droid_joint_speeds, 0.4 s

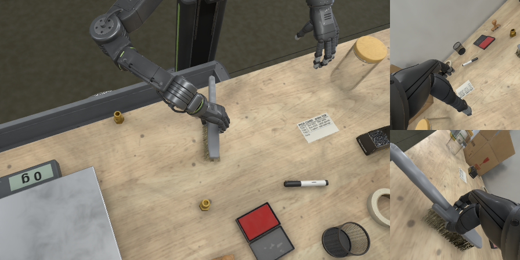R joints 58 62 -54 95 102 -66 -48, 532 -266 956, 10 3 -99, 34 94 6, 30, tips 14 17 104, 17 60 105, 3 60 105, -11 60 102, -23 57 92. L joints 142 10 -120 92 -74 64 -106, 523 -21 1185, 0 0 -100, -100 0 0, 81, tips 13 10 103, 18 -89 104, 3 -89 105, -11 -90 102, -24 -88 86. Torso joints 706. Camera 879 -550 1779, -38 24 -89, 40 91 8

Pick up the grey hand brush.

[0.26, -0.20, 0.04, -0.30, -0.10, -0.14, 0.21, 0.81, 0.000, 0.000, 0.000, 0.000, 0.000, 0.000, 0.000, 0.000, 0.000, 0.000, 0.000, 0.000, 0.000, 0.000, 0.000, 0.00, 0.00, 0.00, 0.00, 0.00, 0.00, 0.00, 0.00, 0.000, 0.000, 0.000, 0.000, 0.000, 0.000, 0.000, 0.000, 0.000, 0.000, 0.000, 0.000, 0.000, 0.000, 0.000, 0.000]
